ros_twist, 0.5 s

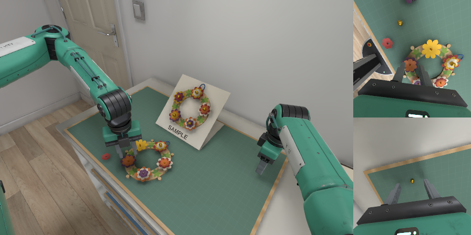R 743 -263 49, 0 0 -100, -100 -4 0, 64. L 429 91 65, 0 0 -100, 90 -44 0, 38. Base. Camera 266 -315 574, 53 54 -65, 72 -70 1

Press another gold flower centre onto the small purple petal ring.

right_twist: {linear: {x: 0.000, y: 0.000, z: 0.000}, angular: {x: 0.00, y: 0.00, z: 0.00}}
right_gripper: {position: 0.064}
left_twist: {linear: {x: -0.001, y: 0.189, z: -0.008}, angular: {x: -0.01, y: 0.00, z: -0.08}}
left_gripper: {position: 0.038}
cmd_vel: {linear: {x: 0.000, y: 0.000}, angular: {z: 0.000}}
